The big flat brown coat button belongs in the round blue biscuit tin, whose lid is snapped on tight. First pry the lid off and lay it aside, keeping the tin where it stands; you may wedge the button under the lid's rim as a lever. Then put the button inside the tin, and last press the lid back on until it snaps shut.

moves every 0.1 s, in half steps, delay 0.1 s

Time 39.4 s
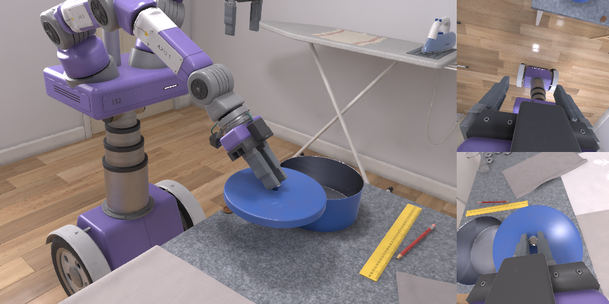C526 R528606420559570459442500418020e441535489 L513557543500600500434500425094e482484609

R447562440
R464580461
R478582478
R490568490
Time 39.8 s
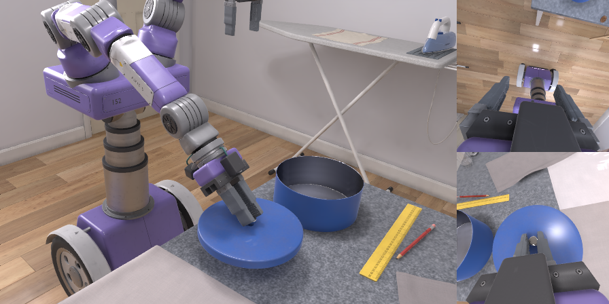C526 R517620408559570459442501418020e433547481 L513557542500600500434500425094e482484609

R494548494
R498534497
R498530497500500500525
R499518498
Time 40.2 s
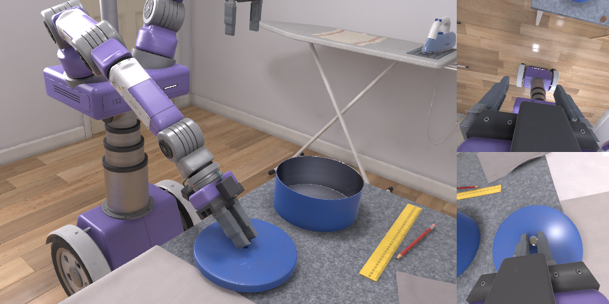C526 R516630407559570459442500418020e433557480 L513557543500600500434500425094e482484609

hold
R499506503501500502500
hold
hold
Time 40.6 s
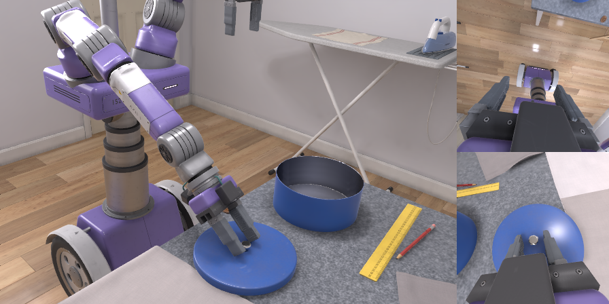C526 R516632407558570459442500418045e434560480 L513557542500600500434500425094e482484609

hold
hold
R497488506504500507500
R496474516508498514500
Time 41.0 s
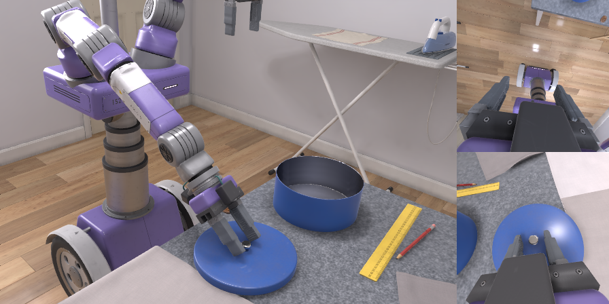C526 R516632407558571459442500418045e434560480 L513557543500600500434500425094e482484609

R494466534515498522500
R489468550519498528500
R488480563521498532500
R485496571522498531500
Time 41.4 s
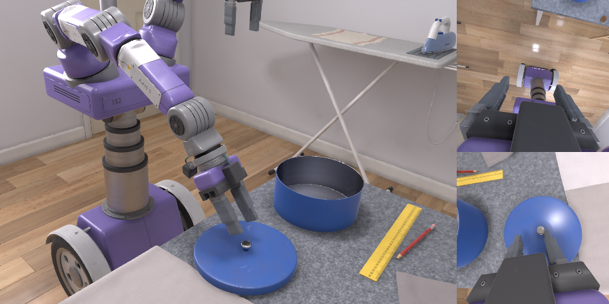C526 R514625416545583468444499417045e437550482 L513557543500600500434500425094e482484609

R483504574522496531500
R483504574521496532500
R484504576521498532500
R486506575521498532500
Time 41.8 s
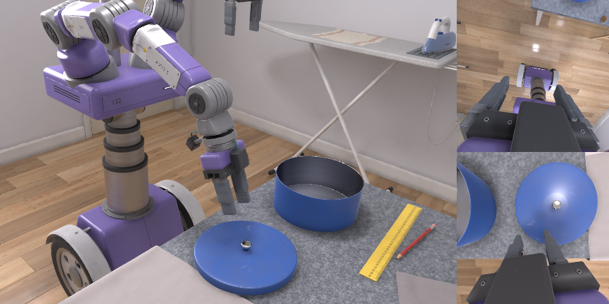C526 R510625433522596485446499416045e443544488 L513557543500600500434500425094e482484609

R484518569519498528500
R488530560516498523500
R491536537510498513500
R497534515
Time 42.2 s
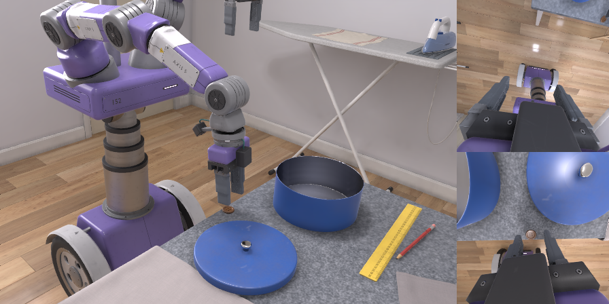C526 R508629445507600495447500415045e448547491 L513557543500600500434500425094e482484609

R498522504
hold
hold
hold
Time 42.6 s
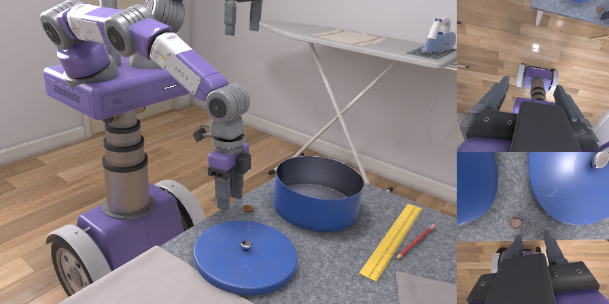C526 R508633446506600496447500415045e448549492 L513557543500600500434500425094e482484609

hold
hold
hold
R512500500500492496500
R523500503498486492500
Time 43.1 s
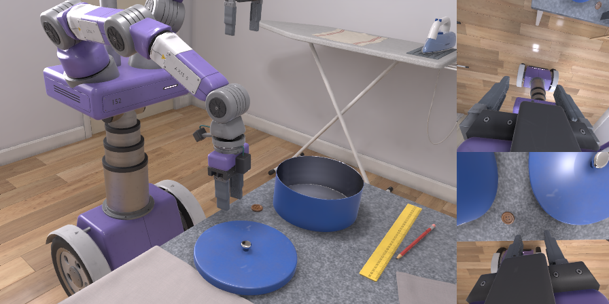C526 R508633446506600496447500415045e448549492 L513557543500600500434500425094e482484609

R531500505496480489500
R538496506494476485500
R541496507493474483500
R541498507494472482500
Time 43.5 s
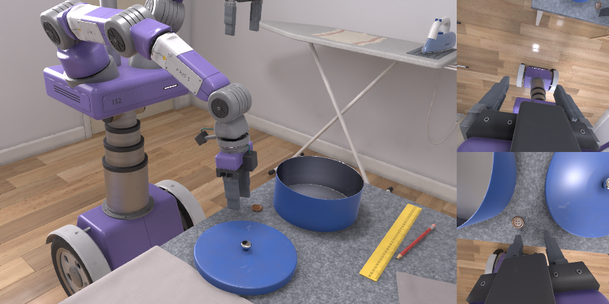C526 R514633447515599495460501408045e448549492 L513557543500600500434500425094e482484609

R539498508494474482500
R538498506494474482500
R534498506495478487500
R525500504497484490500
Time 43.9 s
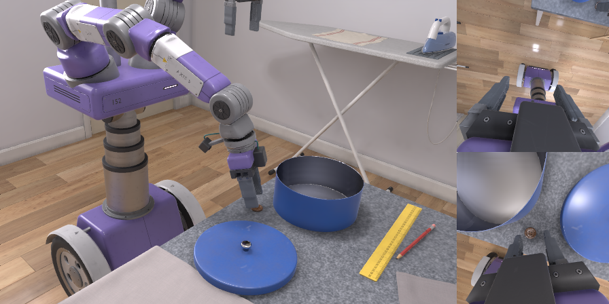C526 R523632448529596495479501402045e448550491 L513557543500600500434500425094e482484609

R515498503498490492500
hold
hold
hold
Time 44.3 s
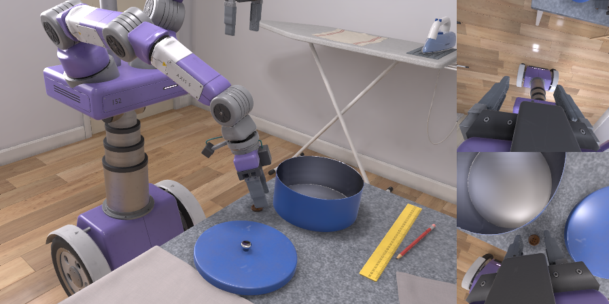C526 R526632449534594496488500401045e448551491 L513557543500600500434500425094e482484609

R502500499
hold
hold
hold
R501514502
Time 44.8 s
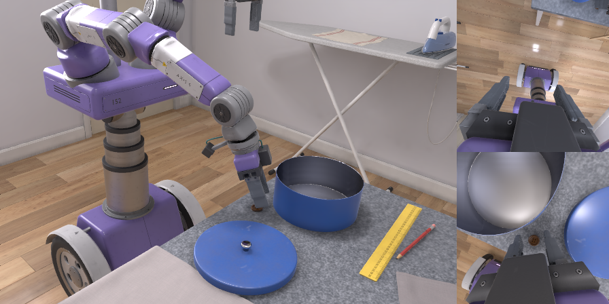C526 R526632449534594496487500401045e448552491 L513557543500600500434500425094e482484609

R499526503
R498530501
R500526500
R500516500
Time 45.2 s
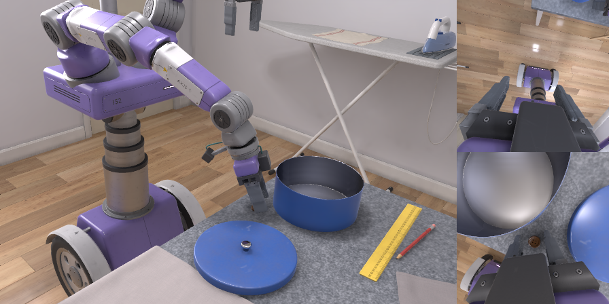C526 R526636449534594496487500401045e448555491 L513557543500600500434500425094e482484609

R500506500
hold
R500504500501500502480
hold
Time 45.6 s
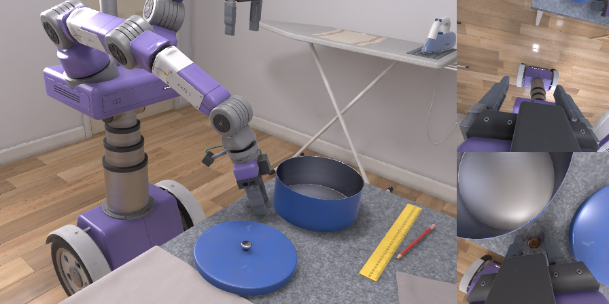C526 R526638449534594496487500401045e449556491 L513557543500600500434500425094e482484609

R500504500500500500500
hold
hold
hold
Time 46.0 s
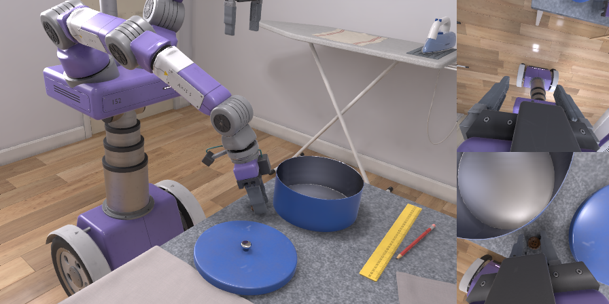C526 R526638449534594496487500401028e449556491 L513557543500600500434500425094e482484609

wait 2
R500500500
R500494500
R500484500
R500474500
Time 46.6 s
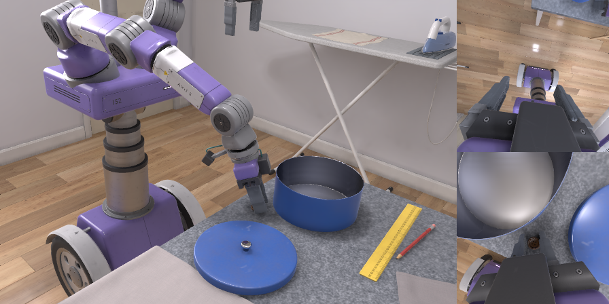C526 R526637449534594496487500401027e448556491 L513557542500600500434500425094e482484609

R501476502
hold
hold
hold
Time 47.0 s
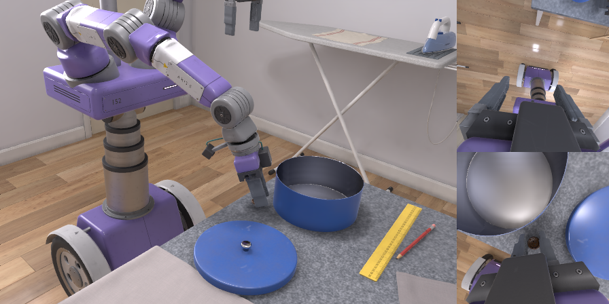C526 R526633449534594496487500401027e448552491 L513557543500600500434500425094e482484609

hold
R499484498499504498500
R501462497498510497500
R503428498498516492500
R510404501497524490500
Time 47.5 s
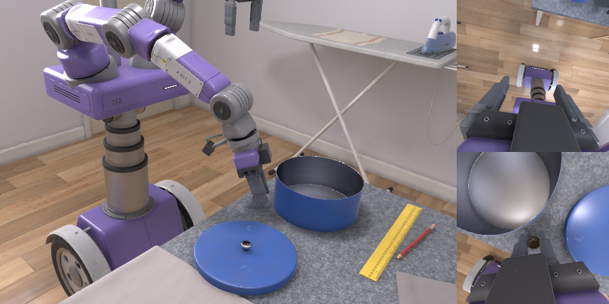C526 R526630449535593494484500401027e447548491 L513557542500600500434500425094e482484609

R528398509496528489500
R552410523497528488500
R576450532497530488500
R591496538496528489500
